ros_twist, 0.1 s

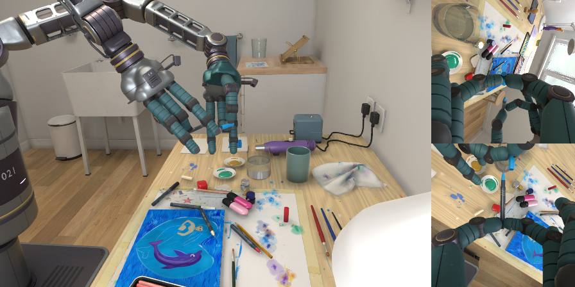R 758 -5 181, 50 9 -86, 58 -78 25, 2, tips 0 -17 208, 37 124 233, 0 13 211, -37 123 232. L 883 67 184, 20 -80 -57, 25 -52 82, 3, tips 0 19 209, 37 -133 230, 0 -13 211, -37 -124 232. Camera 971 -869 514, -13 91 -38, 99 12 -4

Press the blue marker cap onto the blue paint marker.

right_twist: {linear: {x: 0.004, y: -0.005, z: 0.002}, angular: {x: -0.14, y: 0.24, z: -0.14}}
right_gripper: {position: 0.001}
right_thumb: {thumb_x: 0.000, thumb_y: 0.018, thumb_z: -0.007}
right_index: {index_x: 0.000, index_y: 0.000, index_z: 0.000}
right_middle: {middle_x: 0.000, middle_y: -0.020, middle_z: -0.001}
right_ring: {ring_x: 0.000, ring_y: 0.000, ring_z: 0.000}
left_twist: {linear: {x: -0.029, y: 0.021, z: 0.031}, angular: {x: 0.00, y: 0.00, z: 0.00}}
left_gripper: {position: 0.000}
left_thumb: {thumb_x: 0.000, thumb_y: 0.000, thumb_z: 0.000}
left_index: {index_x: 0.000, index_y: 0.000, index_z: 0.000}
left_middle: {middle_x: 0.000, middle_y: 0.000, middle_z: 0.000}
left_ring: {ring_x: 0.000, ring_y: 0.000, ring_z: 0.000}
